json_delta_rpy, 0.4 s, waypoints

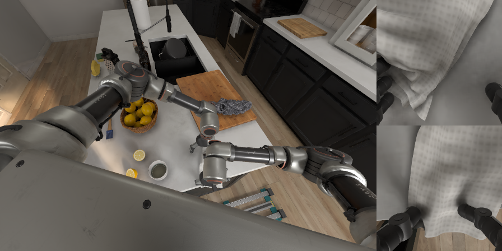R 290 -34 20, 9 0 -100, 50 -87 5, 41, tips 0 -30 145, 23 101 130, 0 29 147, -23 98 133. L 446 23 23, -1 3 -100, -47 88 3, 106, tips 0 63 145, 23 -61 147, 0 -61 147, -23 -61 147. Base. Head 15 56. Camera 118 18 722, 54 14 -83, 26 -97 0

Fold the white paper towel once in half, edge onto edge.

{"right": {"position": {"x": 0.4, "y": 0.0, "z": -0.8}, "rotation": {"roll": -0.1, "pitch": -0.1, "yaw": 0.0}, "thumb": {"thumb_x": 0.0, "thumb_y": -0.8, "thumb_z": 0.2}, "index": {"index_x": 0.0, "index_y": 1.8, "index_z": -1.1}, "middle": {"middle_x": 0.0, "middle_y": 0.3, "middle_z": 0.0}, "ring": {"ring_x": 0.0, "ring_y": 4.4, "ring_z": -4.3}}, "left": {"position": {"x": -0.1, "y": -0.1, "z": -2.4}, "rotation": {"roll": -0.1, "pitch": -0.1, "yaw": 0.0}, "thumb": {"thumb_x": 0.0, "thumb_y": 0.4, "thumb_z": 0.1}, "index": {"index_x": 0.0, "index_y": 0.3, "index_z": 0.2}, "middle": {"middle_x": 0.0, "middle_y": 0.6, "middle_z": 0.0}, "ring": {"ring_x": 0.0, "ring_y": -0.3, "ring_z": 0.0}}, "base": {"forward": 0.1, "left": 0.0, "turn_left": 0.0}}
